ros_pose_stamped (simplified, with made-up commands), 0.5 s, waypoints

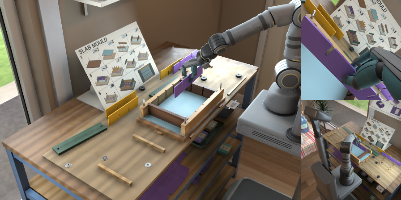R 405 204 156, 0 -1 -100, 100 8 0, 0, tips 13 32 104, 18 45 106, 4 45 105. Base. Camera -186 1286 879, 49 -67 -56, -81 -59 -1
pose: {position: {x: 0.4055, y: 0.2042, z: 0.1563}, orientation: {x: 0.680, y: 0.733, z: -0.002, w: 0.003}}
gripper: {position: 0.0000}
thumb: {thumb_x: 0.0128, thumb_y: 0.0323, thumb_z: 0.1040}
index: {index_x: 0.0181, index_y: 0.0447, index_z: 0.1056}
middle: {middle_x: 0.0036, middle_y: 0.0447, middle_z: 0.1052}
base: {forward: 0.0000, left: 0.0000, turn_left: 0.000}

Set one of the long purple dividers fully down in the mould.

pose: {position: {x: 0.3771, y: 0.2415, z: 0.1234}, orientation: {x: 0.680, y: 0.733, z: -0.003, w: 0.000}}
thumb: {thumb_x: 0.0131, thumb_y: 0.0405, thumb_z: 0.1018}
index: {index_x: 0.0175, index_y: 0.0397, index_z: 0.1037}
middle: {middle_x: 0.0037, middle_y: 0.0428, middle_z: 0.1038}
base: {forward: 0.0000, left: -0.0002, turn_left: 0.000}
